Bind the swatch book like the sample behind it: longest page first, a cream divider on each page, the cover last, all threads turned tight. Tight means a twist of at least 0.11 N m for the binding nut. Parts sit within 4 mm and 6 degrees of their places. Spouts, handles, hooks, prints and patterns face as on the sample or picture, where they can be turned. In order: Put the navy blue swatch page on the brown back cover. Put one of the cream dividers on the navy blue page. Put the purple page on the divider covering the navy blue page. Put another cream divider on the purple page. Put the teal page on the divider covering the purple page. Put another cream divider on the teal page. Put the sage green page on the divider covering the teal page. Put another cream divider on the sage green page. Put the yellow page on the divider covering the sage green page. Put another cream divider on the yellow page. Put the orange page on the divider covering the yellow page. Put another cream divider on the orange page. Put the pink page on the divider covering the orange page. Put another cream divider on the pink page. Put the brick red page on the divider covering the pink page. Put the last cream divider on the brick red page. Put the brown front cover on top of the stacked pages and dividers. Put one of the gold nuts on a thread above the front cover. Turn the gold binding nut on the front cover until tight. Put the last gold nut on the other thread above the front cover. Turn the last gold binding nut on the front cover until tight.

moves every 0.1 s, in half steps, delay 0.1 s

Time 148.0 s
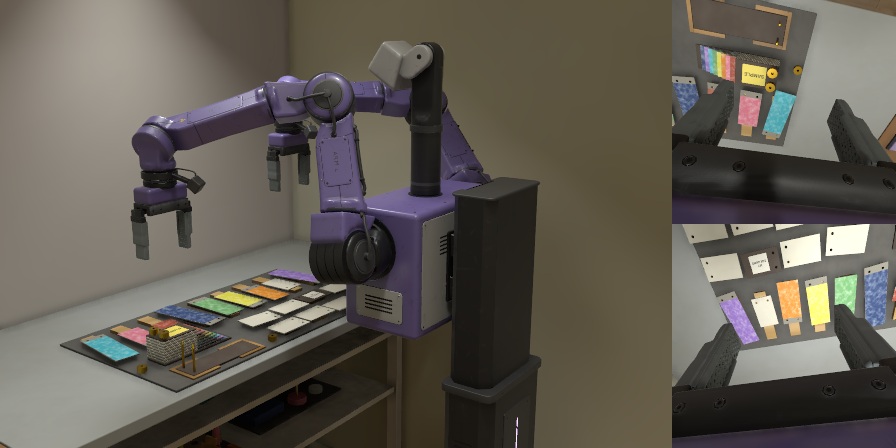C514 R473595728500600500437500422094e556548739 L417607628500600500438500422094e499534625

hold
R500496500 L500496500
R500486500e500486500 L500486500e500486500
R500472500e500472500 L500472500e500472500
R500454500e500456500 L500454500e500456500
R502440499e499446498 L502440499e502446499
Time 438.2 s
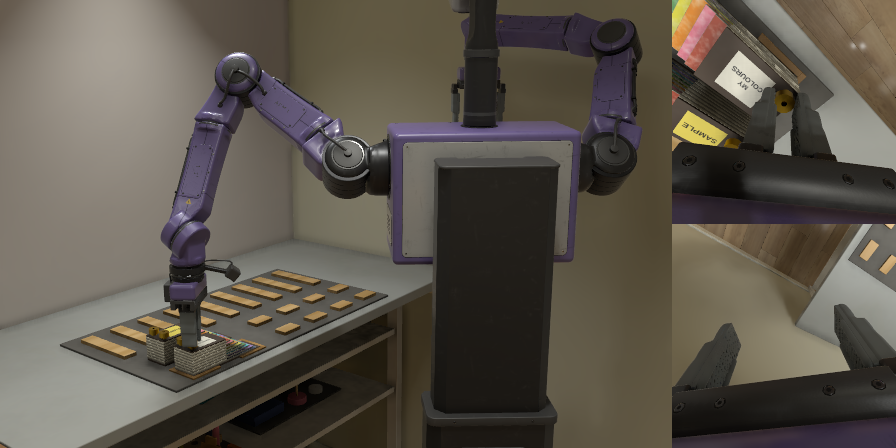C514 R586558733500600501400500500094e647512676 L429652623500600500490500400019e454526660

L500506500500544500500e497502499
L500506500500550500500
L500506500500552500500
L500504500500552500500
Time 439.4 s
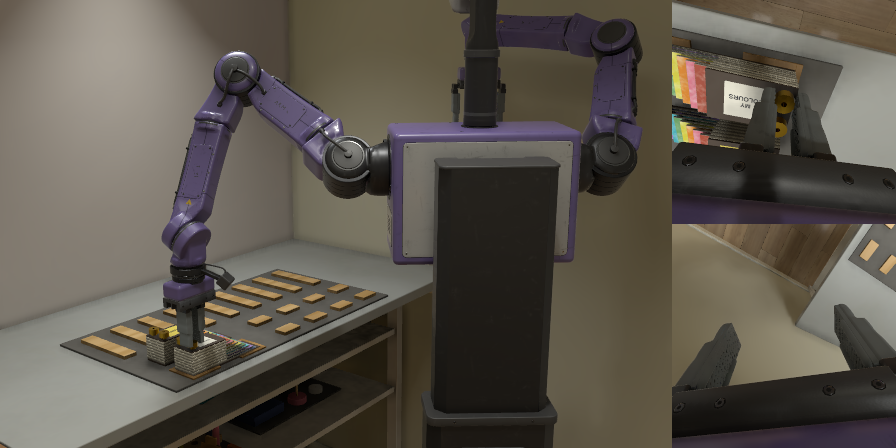C514 R586558733500600501400500500094e647512676 L429652623500600500440500420019e453526659

L500504500500516500500
L500504500500530500500e497504504
L500504500500542500500
L500502500500548500500
L500502500500548500500
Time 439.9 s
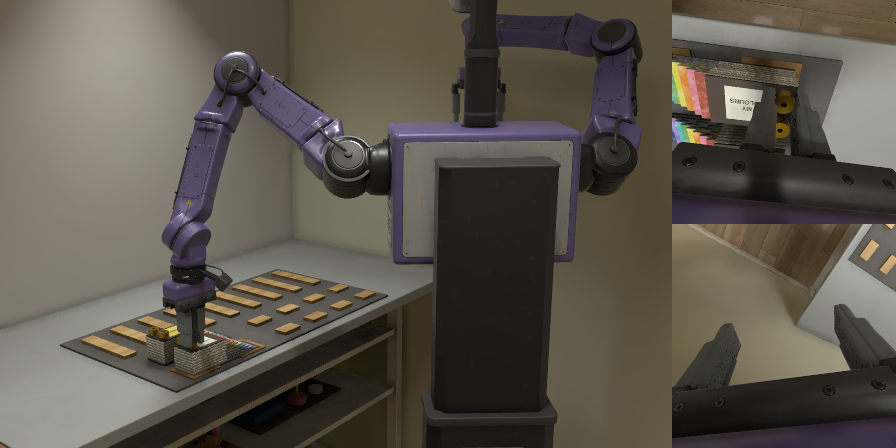C514 R586558733500600501400500500094e647512676 L429653623500600500431500428019e453526659

L499502498500548500500
L499502498500536500500
hold
hold
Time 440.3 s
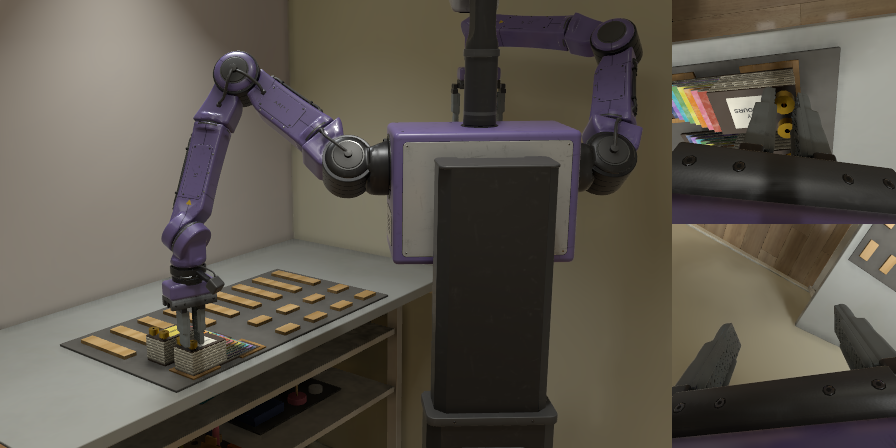C514 R586558733500600501400500500094e647512676 L429653623500600501416500446019e453525658

hold
hold
L500502500500504500510
L500502500500504500509
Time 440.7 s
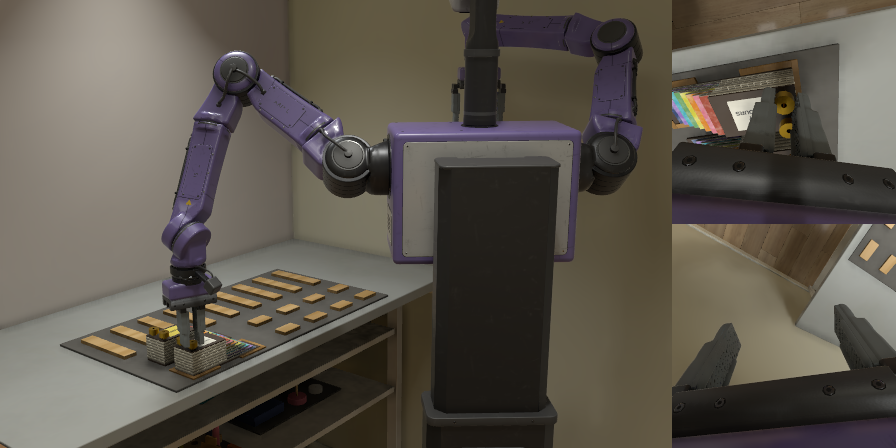C514 R586558733500600501400500500094e647512676 L429653623500600501414500449019e453525658

hold
hold
hold
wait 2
L500488500
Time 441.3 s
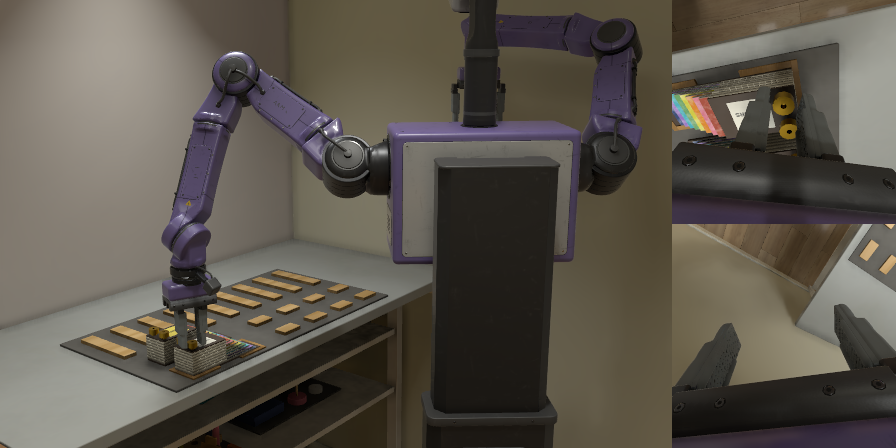C514 R586558733500600501400500500094e647512676 L429653623500600501413500450028e453526658

L500474500
L500448500
L502426499498500501532
L500404500
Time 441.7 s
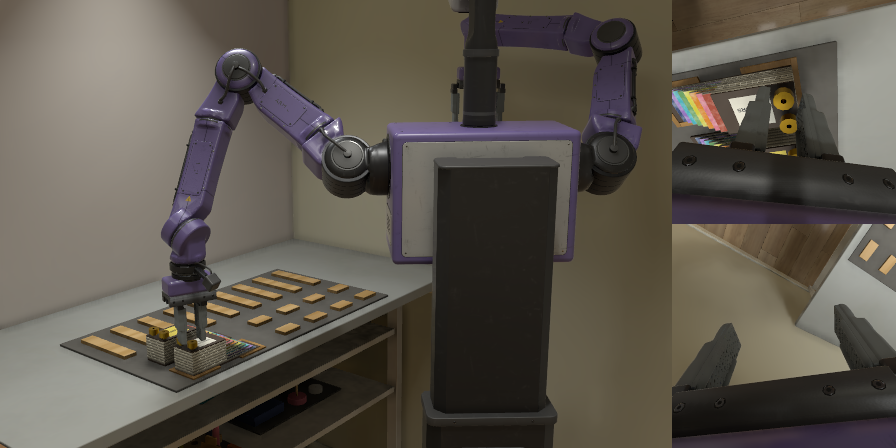C514 R586558733500600501400500500094e647512676 L429651623500600501413500450028e455524659

L502394499499500498540e575460542
L502406499499500498519
L502428499
L500458500
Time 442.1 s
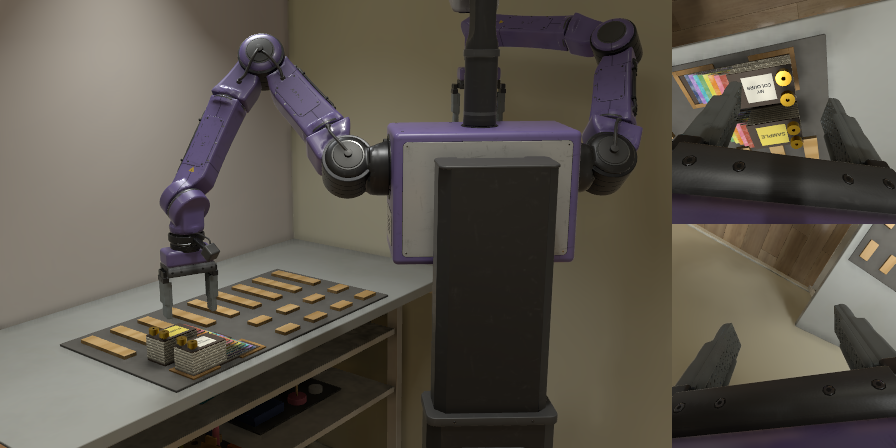C514 R586558733500600501400500500094e647512676 L429635623500600500413500450080e466517665

hold
L499492498
hold
hold
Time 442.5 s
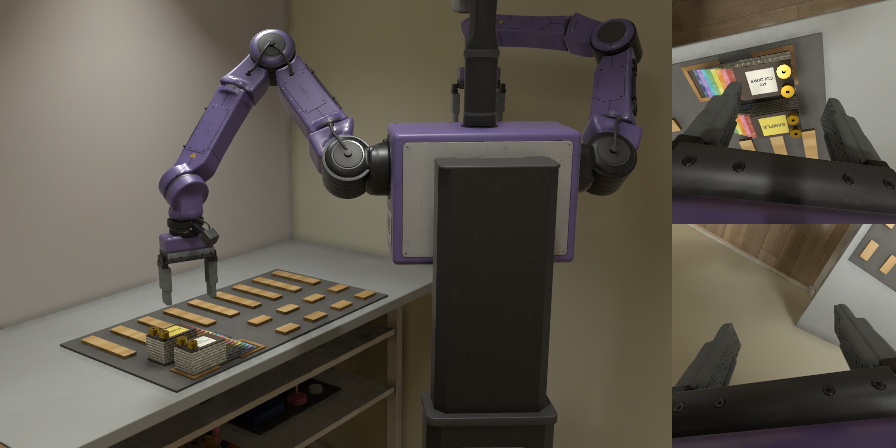C514 R586558733500600501400500500094e647512676 L429629623500600500413500450080e470515667

hold
hold
hold
hold
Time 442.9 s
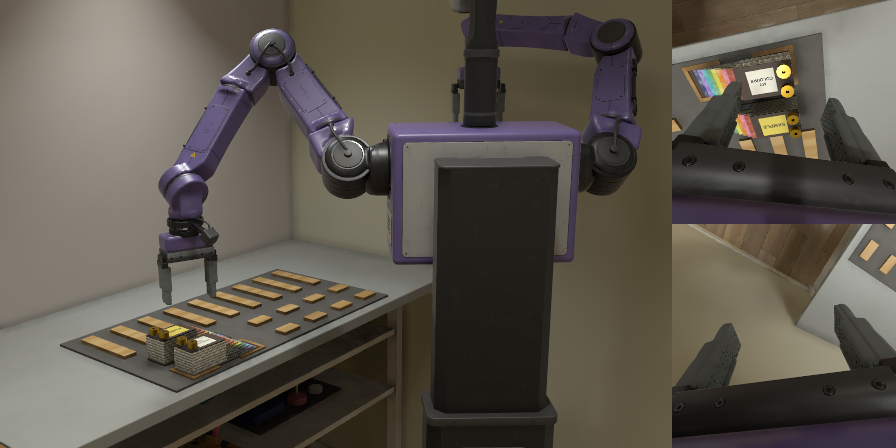C514 R586558733500600501400500500094e647512676 L429629623500600500413500450080e470515667

hold
hold
hold
hold
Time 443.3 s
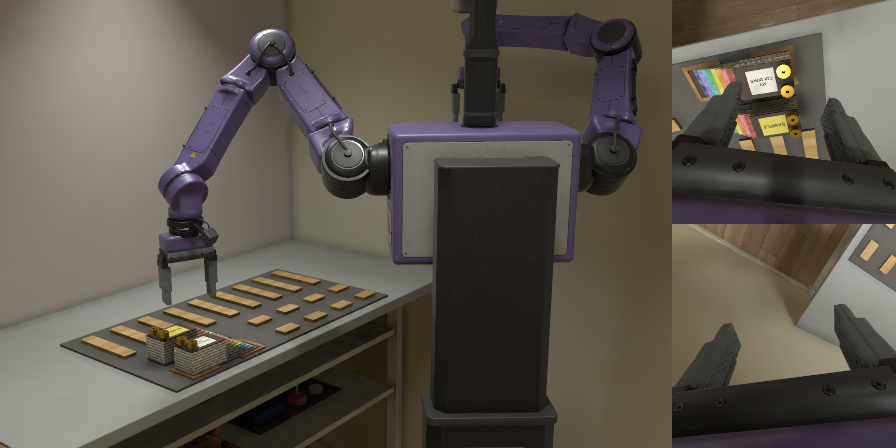C514 R586558733500600501400500500094e647512676 L429629623500600500413500450080e470515667

done
